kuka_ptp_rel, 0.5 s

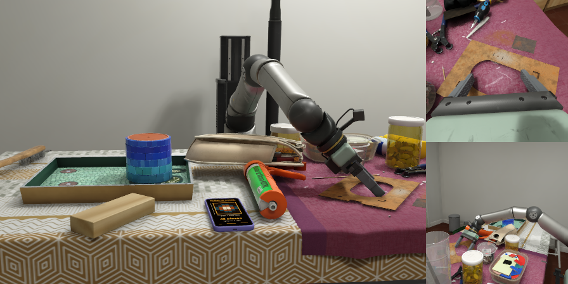R joints 1 55 11 55 40 61 90, 761 197 777, 17 69 -70, 97 -24 0, 105. Torso joints 285. Base. Camera 1712 -269 1070, -98 10 -19, 10 100 0

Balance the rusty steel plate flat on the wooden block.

PTP_REL {A1 -1.40, A2 3.02, A3 -2.03, A4 -12.75, A5 -1.65, A6 6.54, A7 7.67}
GRIP(110.0)
